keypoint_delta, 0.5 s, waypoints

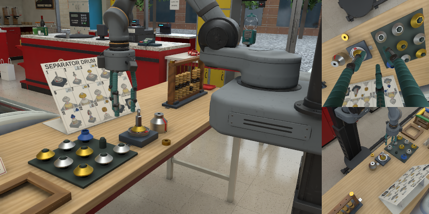R -128 310 935, 1 100 0, -24 0 -97, 63. Base. Camera 1263, 1 31 95, 100 -2 0

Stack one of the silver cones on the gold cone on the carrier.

R502500504500500499500500500 B501509508
